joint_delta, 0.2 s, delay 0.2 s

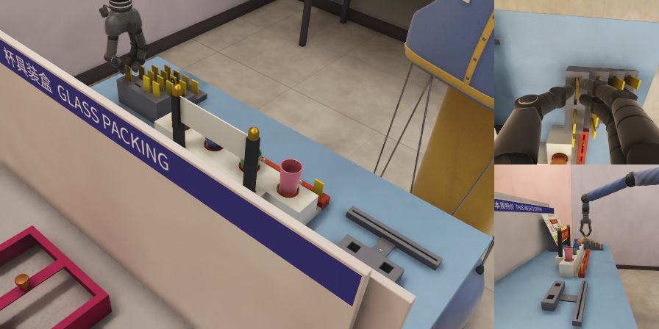R joints 111 53 -131 79 -69 16 -81, 820 -612 129, -1 -1 -100, -97 -26 1, 9, tips 0 -16 177, 15 15 179, -15 15 178. Torso joints 695. Base. Camera 1329 681 942, -45 -61 -65, -83 56 6

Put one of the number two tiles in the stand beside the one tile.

R480509537495480484489491t500506500i500492499m500494500 B500500500
